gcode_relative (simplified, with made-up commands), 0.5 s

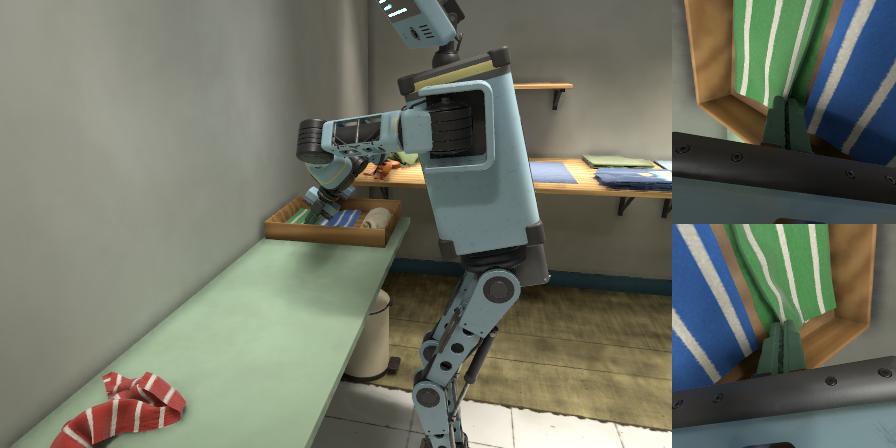R 499 -325 37, 58 1 -82, 82 -2 58, 2. L 491 -94 38, 57 0 -82, -82 1 -57, 2. Base. Camera -32 1307 548, 27 -91 -32, -96 -28 -3

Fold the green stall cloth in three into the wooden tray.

T1 G91 G1 X0.0 Y0.0 Z0.0 A0.0 B0.0 C0.0 S18.2
T2 G91 G1 X0.1 Y0.1 Z0.0 A0.0 B0.0 C0.0 S18.2
